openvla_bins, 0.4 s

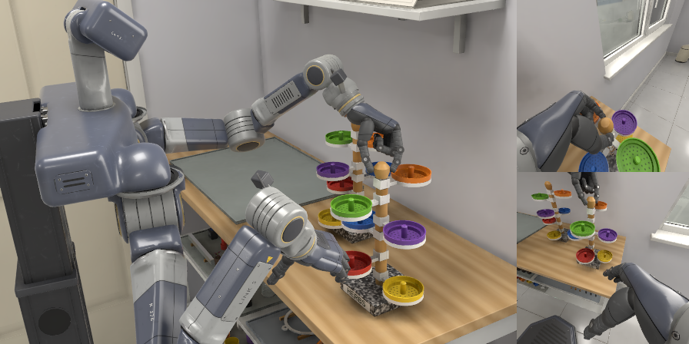R 79 176 1049, -21 67 71, 91 -14 40, 96, tips 15 -12 123, 21 106 124, 4 106 125, -13 107 122, -28 104 102. L 254 -12 1226, 2 99 -10, -99 3 11, 18, tips 15 -23 124, 15 -67 125, 7 -45 63, -10 -43 56, -22 -42 51. Base. Camera 1631, -7 -93 -37

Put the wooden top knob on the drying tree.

128 128 128 128 128 128 255 128 128 128 128 128 128 128 128 128 128 128 128 128 128 128 127 114 122 145 128 126 14 128 119 127 129 136 127 128 129 135 128 130 134 129 130 133 128 128 128
